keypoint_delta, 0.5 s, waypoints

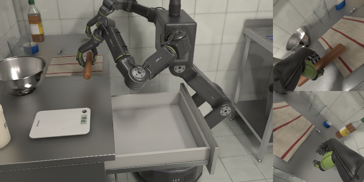R -267 573 1636, 0 100 0, -99 0 -11, 27, tips 15 26 124, 21 68 125, 4 69 126, -12 69 122, -28 71 109. L -243 570 1240, 1 100 -1, 100 -1 1, 28, tips 16 -26 124, 21 -70 125, 5 -69 125, -12 -68 121, -27 -67 110. Base. Camera 1572, 0 51 86, 100 1 0

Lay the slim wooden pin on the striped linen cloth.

R500500501504500500495500499t500500500i500500500m500500500r500500500l500500500 L448531650483500500512499501t502478493i499513496m499507498r500502499l500500500 B500500500
